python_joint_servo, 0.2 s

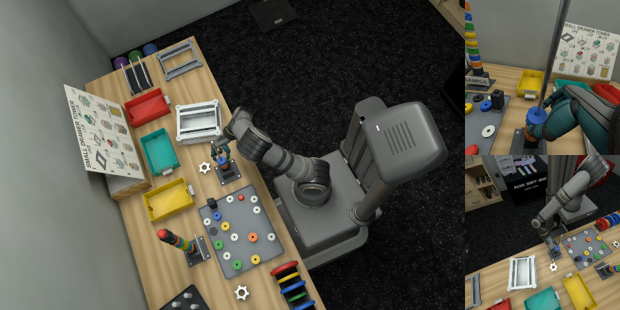R joints 29 39 -45 117 88 72 -94, 326 -273 896, 22 50 -84, 92 -40 0, 21, tips 13 16 104, 13 61 105, 6 38 53. Torso joints 556. Base. Camera 290 330 2268, -1 -40 -92, -91 38 -16
arm.servo_j([0.510, 0.686, -0.787, 2.050, 1.537, 1.263, -1.636])
arm.gripper.move(0.021)
arm.move_thumb(0.013, 0.016, 0.104)
arm.move_index(0.013, 0.061, 0.105)
arm.move_middle(0.006, 0.038, 0.053)
torso.move(0.556)
base.move(0.000, 0.000, 0.000)

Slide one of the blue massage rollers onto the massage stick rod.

arm.servo_j([0.519, 0.706, -0.774, 2.049, 1.555, 1.259, -1.655])
arm.gripper.move(0.005)
arm.move_thumb(0.014, 0.029, 0.102)
arm.move_index(0.014, 0.049, 0.103)
